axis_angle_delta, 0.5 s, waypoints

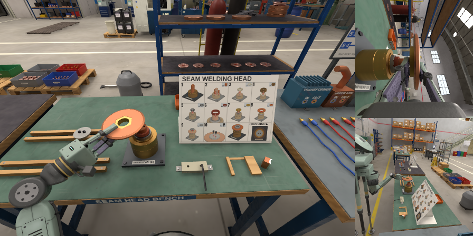R 622 190 168, 73 -67 11, -8 7 99, 20. Base. Head -4 40. Camera 242 -5 537, 76 -5 -64, -6 -100 0

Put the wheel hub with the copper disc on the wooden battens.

position: -5.5 18.2 -2.0; rotation: 0.03 0.05 1.00 13.9; gripper: 0.0
base: 0.0 0.0 0.0
head: -0.2 0.0
